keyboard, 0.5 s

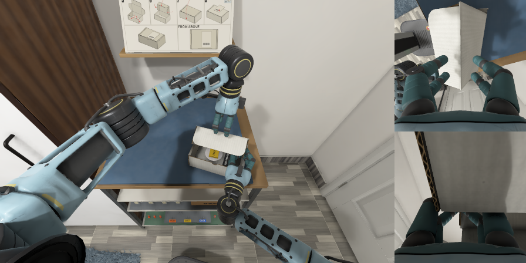R 175 527 361, 38 2 93, -93 -3 38, 0, tips 19 -6 130, 19 6 130, -19 6 130, -19 -6 130. L 90 412 395, -1 100 -3, 34 3 94, 43, tips 18 30 131, 19 -29 131, -19 -29 131, -19 30 131. Base. Head 14 48. Camera 646, 0 74 67, 100 0 0

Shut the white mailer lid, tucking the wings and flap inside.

L> a1 f14 s2
